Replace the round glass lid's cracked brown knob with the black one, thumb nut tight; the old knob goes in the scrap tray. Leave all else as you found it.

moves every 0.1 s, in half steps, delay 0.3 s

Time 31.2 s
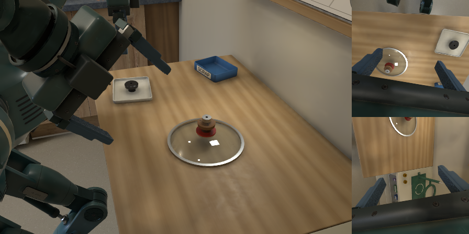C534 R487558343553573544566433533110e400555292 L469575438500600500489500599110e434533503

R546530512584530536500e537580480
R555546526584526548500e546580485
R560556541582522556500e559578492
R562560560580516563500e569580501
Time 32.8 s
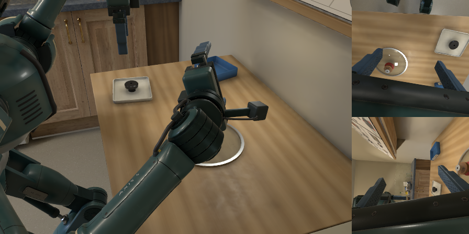C534 R518572398519504598523597491110e452607305 L469575438500600500489500599110e434533503

R476538606470482565500e552464573
R473552595457486561500e544456568
R475562577450494557500e537454564
R477568560444502552500e531452561
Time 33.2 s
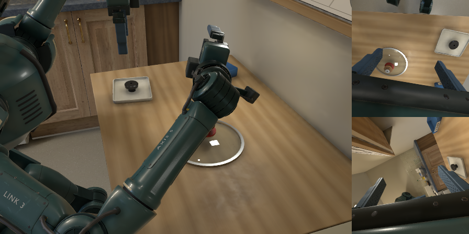C534 R515574423498513599474596487110e467606323 L469574438500600500489500599110e434532503

R482570540440508545500
R487568523436514539500
R493562510436522534500
R499554499437526527500
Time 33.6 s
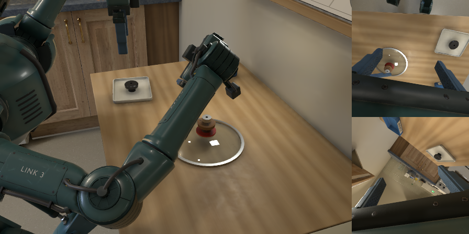C534 R510588438483545588442567454110e474597337 L469574438500600500489500599110e434532503

R504546487440530521500e506452544
R508536480443534515500e503458541
R510528474447536511500e502458540
R512518473452536505500e499454534
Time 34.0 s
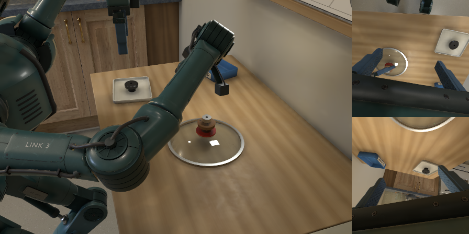C534 R509600439482576562422527443110e477585346 L469575438500600500489500599110e434532503

R514514470456534503500
R514506470462534500500
R512502470466532499500
R512496473470528497500
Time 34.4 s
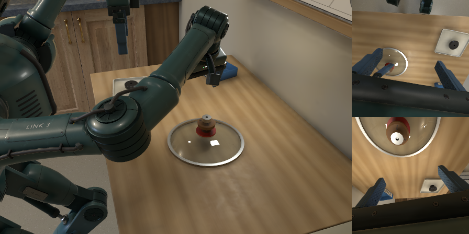C534 R511606434489593534408504460110e477576354 L469575438500600500489500599110e434533503

R512496475474524495500
R509494478477522495500
R506494481483518495500
R504494487487514496500
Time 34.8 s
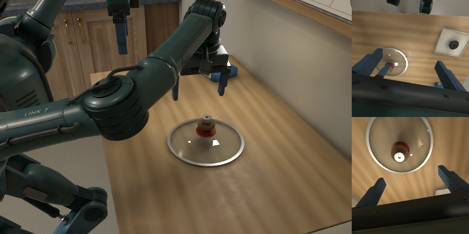C534 R514606428495599513402498481110e476569359 L469575438500600500489500599110e434533503

R502496491491510498500
R501498496
R501500499
hold
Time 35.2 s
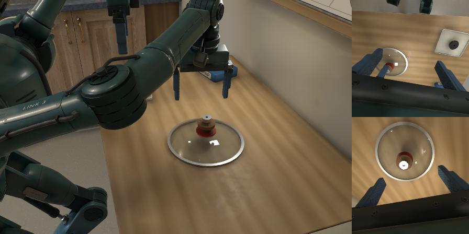C534 R515605424500600501400500494110e475566362 L469575438500600500489500599110e434533503

hold
L508510500498504496460
L520524499498512490500
L537548501496522483500
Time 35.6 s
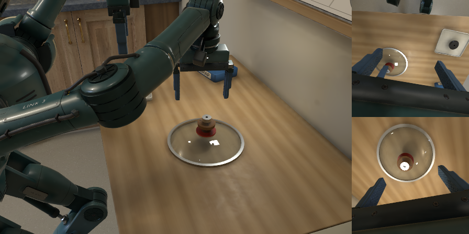C534 R515604424500600500400500495110e475566362 L469575438500600500489500599110e434533503

L552566499493530475500
L564582499492536468500
L569588499492540465500e519544539
L571588497492542465500e519548539
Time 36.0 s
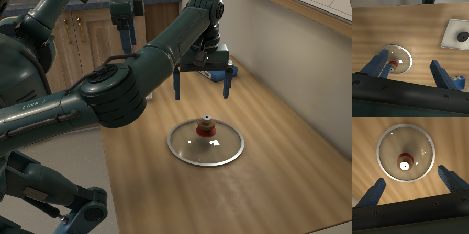C534 R515604424500600500400500495110e475566362 L474582438508600498500503600083e435535505

L569586496490542464500e517552538
L559574495490544464500
L549562497492542465500
L545566495493532472500
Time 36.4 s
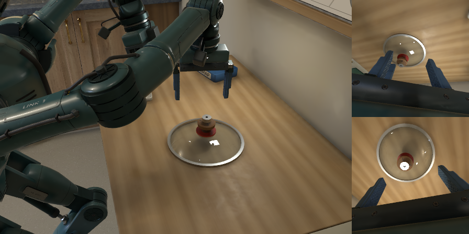C534 R515604424500600500400500495110e475566362 L488600438530594486530505595070e440544513

L542578495495518482500
L535588494497508492500
L527584495e526534489
L518566495
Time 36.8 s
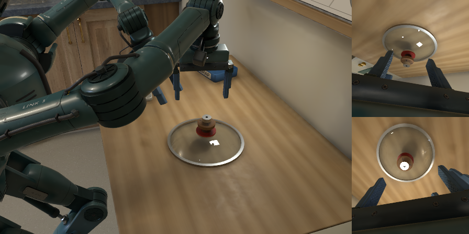C534 R515604424500600500400500495110e475566362 L498614437544585471554501584070e443555520

L510540495
L504518498
L500506500
hold
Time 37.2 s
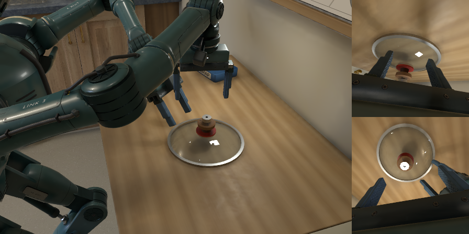C534 R515604424500600500400500495110e475566362 L503630436545584469556500583070e448563518

hold
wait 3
R500502500500500500460
R504508501500500500460
R510518501500500500460
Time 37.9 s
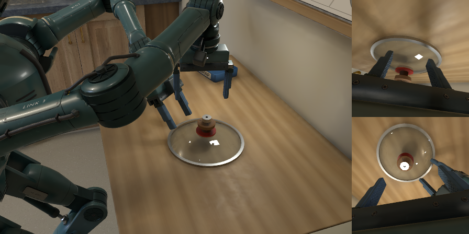C534 R515604424500600500400500495110e475566362 L503631435545584470556500583070e449564518

R517534502500500500460
R523544502499500499460
R520542502499500499461
R513526501500500500500
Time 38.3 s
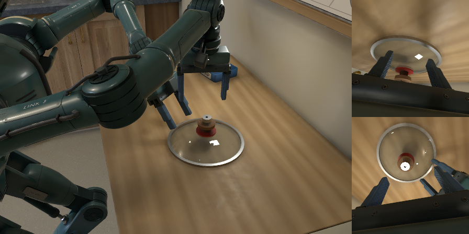C534 R516606424500600500400500495090e475566363 L503631435545584470556500583070e449564518

R506512500
R503504500
hold
R500500500
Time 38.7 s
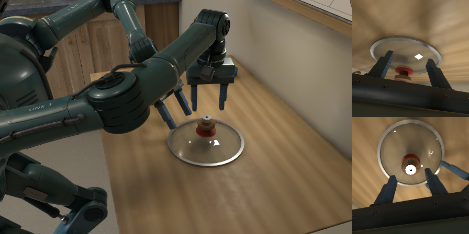C534 R520614424500600500400500495054e476570364 L503631435545584470555500583070e449564518

R500500500500502500496 L500502500
R500502500500504500500 L500510500
R499506499500506500500 L499520499
R496512499500512500500 L499526499
R497518497500518500500 L499526499
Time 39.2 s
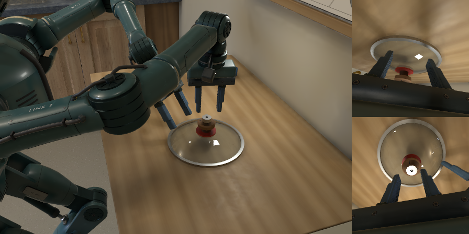C534 R520614424500600500400500495042e477571364 L503631435545584470556500583070e449564518

R499522499500518500500 L499522499
R497526500500512500500 L499518499
R497526500500506500500
R501524499 L501514501503500500500
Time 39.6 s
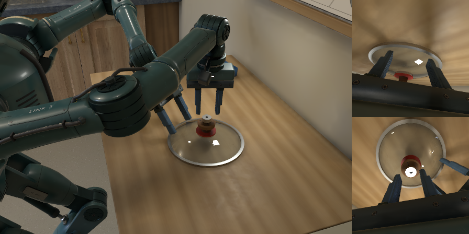C534 R520617424500600500400500503038e477572363 L503636435545584470555500583070e450567518

R501514499 L503514503
hold
hold
hold
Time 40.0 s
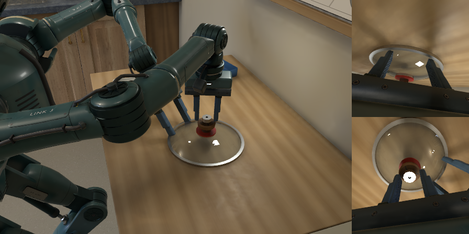C534 R519622424500600500400500509038e477574362 L503637435545583468556501583070e450567518

hold
hold
R503502500
hold
R503502500
hold
hold
R503502500501500501474
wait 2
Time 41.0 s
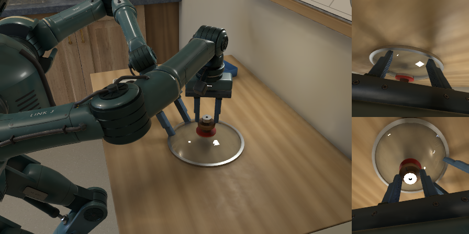C534 R519622424500600500400500509038e477574362 L503637435545583468556501583070e450567518

R500500500
hold
hold
R501500501499494499500
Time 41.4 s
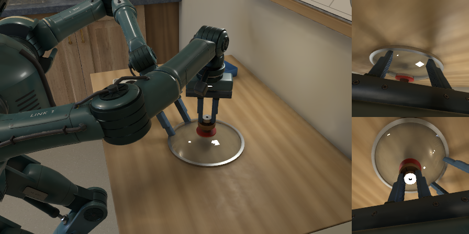C534 R520622424500600500400500509022e477574362 L503637435545583468556501583070e450567518

R501500501499454499500
R500500500500410500500
R500500500500388500500
R500500500500384500500
R501500501500384500500
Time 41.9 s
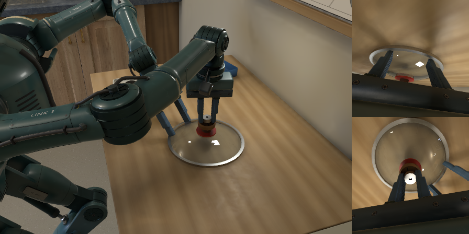C534 R520622424500600500401500488022e477574362 L503637435545583468556501583070e450567518

R501500501500384500500
R501500501501384499500
R501500501501384499500
R501500501501384499500
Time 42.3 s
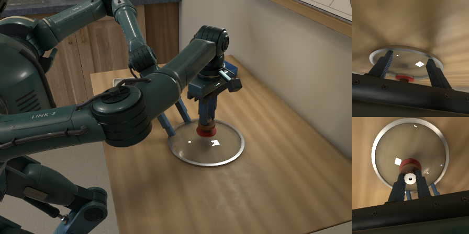C534 R520622424500600500442500418022e478576362 L503637435545583468556501583070e450567518

R501500501501384499500
R501500501501384499500
R501500501501382499500
R501500501501384499500
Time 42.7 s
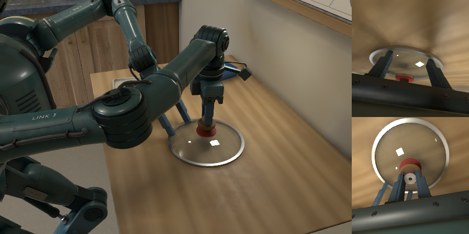C534 R519622424500600500511500401022e478577362 L503637435545583468556501583070e450567518

R501500501501384499500
R501500501500384500500
R501500501500384500500
R500500500500384500500
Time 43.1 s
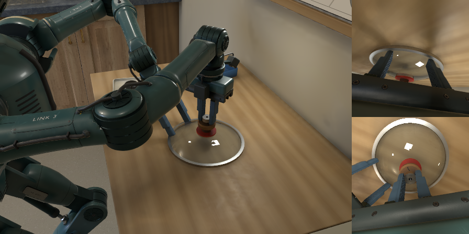C534 R520622424500600500587500450022e478577362 L503637435545583468556501583070e450567518

R500500500500382500500
R500500500500384500500
R500500500501382499500
R500500500501382499500
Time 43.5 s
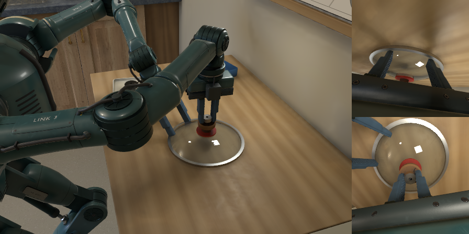C534 R520622424500600500595500530022e478578362 L503637435545583468556501583070e450567518

R500500500500384500500
R500500500500384500500
R500500500500384500500
R500500500500384500500
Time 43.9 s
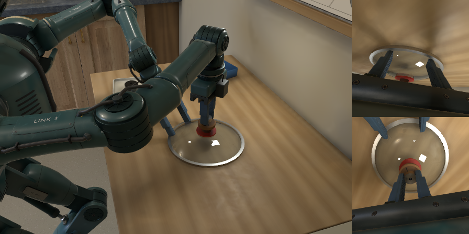C534 R520622424500600500541500591022e478579362 L503637435545583468556501583070e450567518

R500500500500390500512
R500500500500428500500
hold
R503502500500496500500
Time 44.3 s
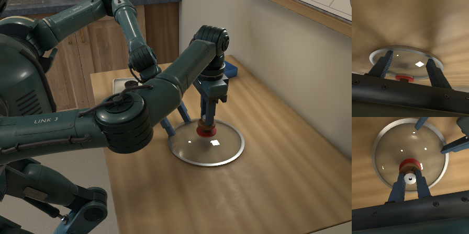C534 R520622424500600500461500592022e478579362 L503637435545583468556501583070e450567518

R503502500500508500500
R503502500500546500500
R501502499500590500500
R501500499500612500500
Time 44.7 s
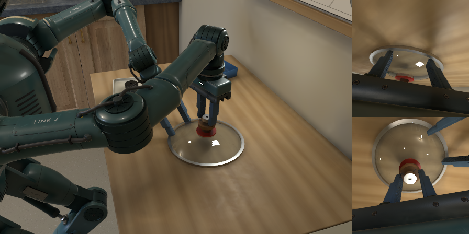C534 R519622424500600500442500581034e478579362 L503637435545583468556501583070e450567518

R501500499500616500500
R501502501500616500500
R501502501501616501500
R501502501501618501500
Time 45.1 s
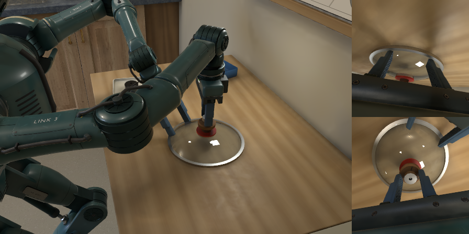C534 R520622424500600500501500600034e478579362 L503637435545583468556501583070e450567518

R501502499501618501500
R501502499499616501500
R501500499499614501500
R501500501500616500500
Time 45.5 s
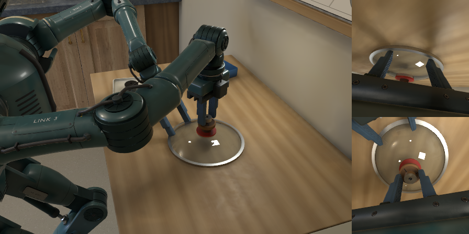C534 R520622424500600500575500566034e478579362 L503637435545583468556501583070e450567518

R501502501500616500500
R501502499500616500500
R501502499500616500500
R503500500501616501500
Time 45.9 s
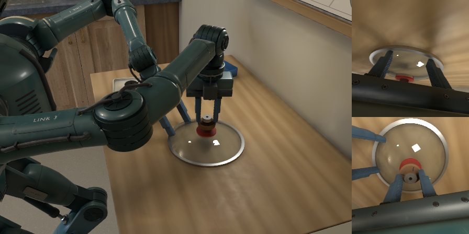C534 R519622424500600500600500500034e478578362 L503637435545583468556501583070e450567518

R501500501501616501500
R501500501500616500500e499488501
R500502500500618500500
R501502501500618500500
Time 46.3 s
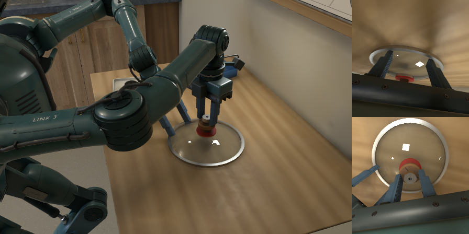C534 R520622424500600500559500420034e478578362 L503637435545583468556501583070e450567518

R501502499501616501500
R503500500501614501500
R501500499499618501500
R501502501499618501500
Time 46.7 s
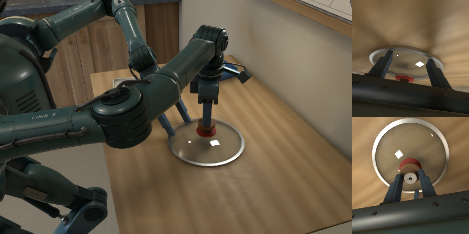C534 R519622424500600500480500402034e478576362 L503637435545583468556501583070e450567518

R501502501500616500500
R501502501501614501500
R501502499501610501500
R501502499500570500500
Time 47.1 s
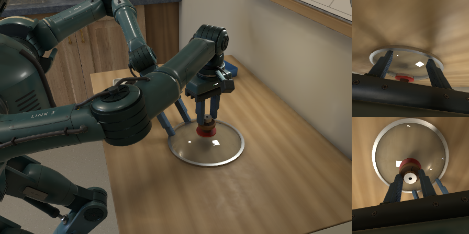C534 R520622424500600500414500449034e478575362 L503637435545583468556501583070e450567518

R501502499500528500500
hold
hold
R501500501499498501483
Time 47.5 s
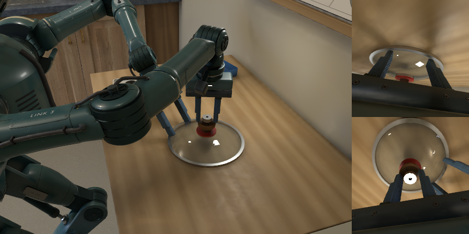C534 R520622424501600500400501509034e477574362 L503637435545583468556501583070e450567518

hold
R500502500500500500500
R500502500
R500502500500492500500
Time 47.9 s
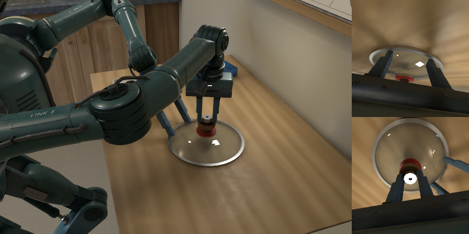C534 R520622424500600500400500509024e477574362 L503637435545583468556501583070e450567518

R500502500500454500500
R500502500500412500490
R500502500500388500500
R500502500500382500500
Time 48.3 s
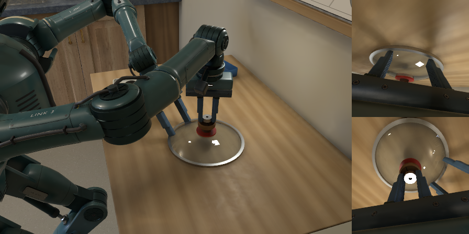C534 R520622424500600500400500504023e477574362 L503637435545583468556501583070e450567518

R501502499499382499500
R501502499499384499500
R501502499500384500500
R500502500500384500500
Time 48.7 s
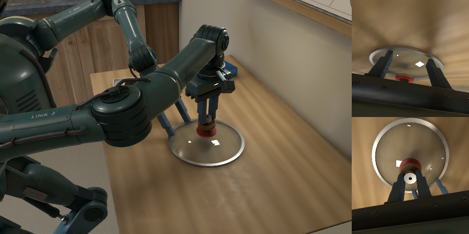C534 R520622424500600500420500441023e478575362 L503637435545583468556501583070e450567518

R500502500500384500500
R501502501500382500500
R501502501500384500500
R501502501500384500500
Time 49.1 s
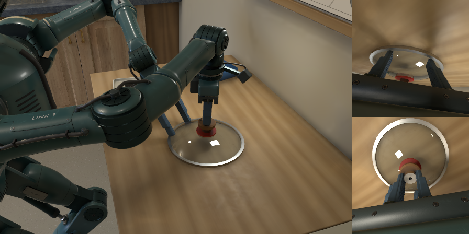C534 R520622424500600500501500400023e478576362 L503637435545583468556501583070e450567518

R501502501500384500500
R501502501500384500500
R501502501500384500500
R501502501501384499500
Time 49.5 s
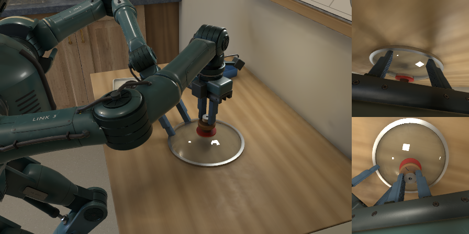C534 R520622424500600500575500433023e478577362 L503637435545583468556501583070e450567518

R500502500501384499500
R500502500500382500500
R500502500500382500500
R500502500500384500500
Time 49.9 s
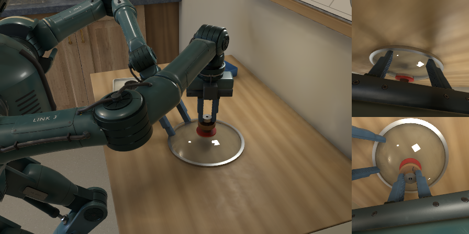C534 R520622424500600500600500510023e478578362 L503637435545583468556501583070e450567518

R500502500500384500500
R500502500500384500500
R501502499500384500500
R503500500500384500504
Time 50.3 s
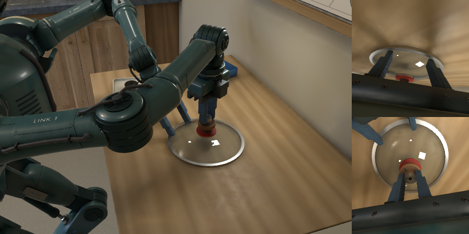C534 R520622424500600500559500581023e478579362 L503637435545583468556501583070e450567518

R503500500500384500500
R503500500500392500512
R503500500500428500500
R500502500
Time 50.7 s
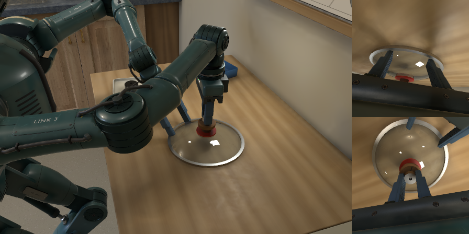C534 R519622424500600500480500598022e478579362 L503637435545583468556501583070e450567518

hold
R503502500500508500500
R503502500500546500500
R501502501500588500500
